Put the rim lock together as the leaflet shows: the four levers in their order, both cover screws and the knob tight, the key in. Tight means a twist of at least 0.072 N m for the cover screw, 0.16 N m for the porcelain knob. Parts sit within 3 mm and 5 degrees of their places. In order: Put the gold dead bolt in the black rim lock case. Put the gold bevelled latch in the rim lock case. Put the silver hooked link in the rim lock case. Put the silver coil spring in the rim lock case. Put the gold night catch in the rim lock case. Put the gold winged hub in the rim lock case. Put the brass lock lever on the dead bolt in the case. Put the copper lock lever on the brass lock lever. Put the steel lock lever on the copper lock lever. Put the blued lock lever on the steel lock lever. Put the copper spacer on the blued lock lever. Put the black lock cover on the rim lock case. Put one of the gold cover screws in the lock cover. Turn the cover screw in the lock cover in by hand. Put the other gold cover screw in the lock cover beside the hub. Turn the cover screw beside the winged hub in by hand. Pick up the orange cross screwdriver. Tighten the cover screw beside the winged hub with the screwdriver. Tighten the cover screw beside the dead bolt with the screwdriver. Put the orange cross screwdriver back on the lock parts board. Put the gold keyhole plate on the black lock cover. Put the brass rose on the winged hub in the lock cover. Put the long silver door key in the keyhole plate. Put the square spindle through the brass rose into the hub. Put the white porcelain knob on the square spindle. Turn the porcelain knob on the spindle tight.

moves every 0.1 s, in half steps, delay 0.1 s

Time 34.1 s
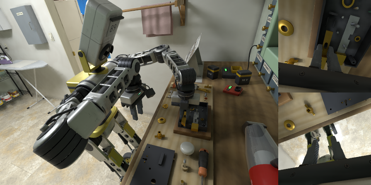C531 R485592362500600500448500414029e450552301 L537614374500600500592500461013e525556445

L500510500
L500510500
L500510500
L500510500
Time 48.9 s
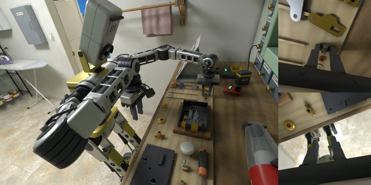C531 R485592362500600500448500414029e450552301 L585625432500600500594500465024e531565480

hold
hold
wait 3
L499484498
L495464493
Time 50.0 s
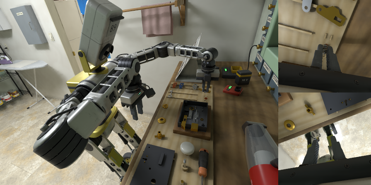C531 R485592362500600500448500414029e450552301 L581616429500600500594500465011e530560480

L422484417500504500500
L423496418
L420500417
L420502417498502501500e496486452
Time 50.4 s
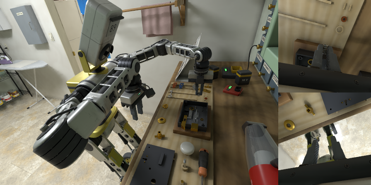C531 R485592362500600500448500414029e450552301 L564608410501600501593500463011e530556474

L424506420500504500500
L430512426
L448520443499502503500
L467522466
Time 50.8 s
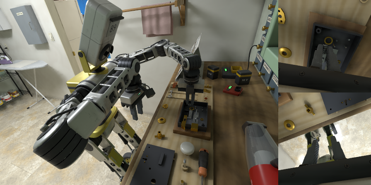C531 R485592362500600500448500414029e450552301 L547610393501600501592500461011e529554463

L485514484
hold
hold
hold
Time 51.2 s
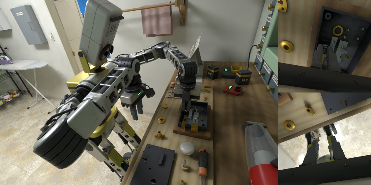C531 R485592362500600500448500414029e450552301 L542613388500600500592500460011e528555459

L500502500
L500506500
L499510498
L500510500
L500508500
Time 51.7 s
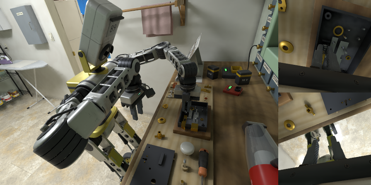C531 R485592362500600500448500414029e450552301 L542614388499600500592501460011e528556459

L500508500
L500510500
L500510500
L500508500
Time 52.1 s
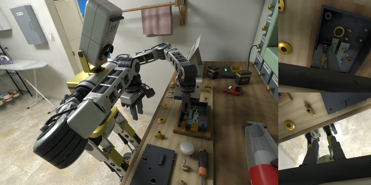C531 R485592362500600500448500414029e450552301 L542616388500600500592500460011e529557459

L500508500
L500508500
hold
hold
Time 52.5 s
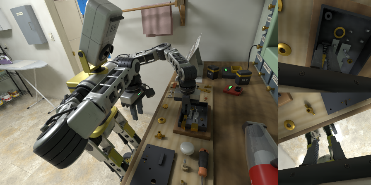C531 R485592362500600500448500414029e450552301 L542618388500600500592500460011e529558459

hold
L500500500500502500514
L500500500500502500505
hold
hold
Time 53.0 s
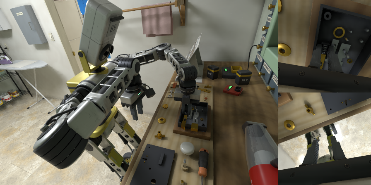C531 R485592362500600500448500414029e450552301 L542618388500600500592500460016e529558459

R508506499 L500490500
R523516499 L500472500
R549534498 L505460507
R576556496 L515460518
